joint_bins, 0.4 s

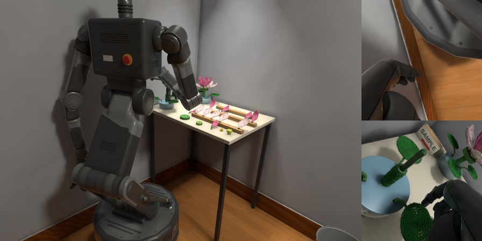R joints 24 10 -52 105 -11 -98 53, 416 -52 837, -1 -14 -99, 99 -13 1, 47, tips 15 5 125, 15 88 126, 7 45 63, -10 43 56, -22 41 51. L joints -24 13 -30 32 -13 -13 43, -154 289 415, -67 10 -73, -74 -3 67, 96, tips 15 12 123, 21 -106 124, 4 -106 125, -13 -107 122, -28 -104 102. Torso joints 353. Base. Camera -910 -615 1256, 87 33 -36, 37 -93 3

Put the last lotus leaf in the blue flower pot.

128 128 128 128 128 128 128 125 127 115 128 127 140 128 128 128 128 128 128 128 128 128 128 128 128 128 128 128 128 128 255 128 128 128 128 128 128 128 128 128 128 128 128 128 128 128 128 128 128 128
